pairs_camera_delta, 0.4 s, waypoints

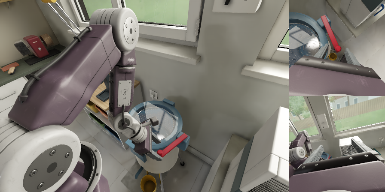R 16 242 -131, 58 -52 63, 81 32 -48, 110. L 61 235 569, 53 62 58, -2 69 -72, 64. Camera 1438, -12 -72 -68

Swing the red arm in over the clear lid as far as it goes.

R: position x=+1 y=+0 z=+0 rotation rx=+0.0 ry=+0.0 rz=+0.0 | L: position x=+13 y=+23 z=+16 rotation rx=-0.5 ry=+0.1 rz=-0.1 grip=-26
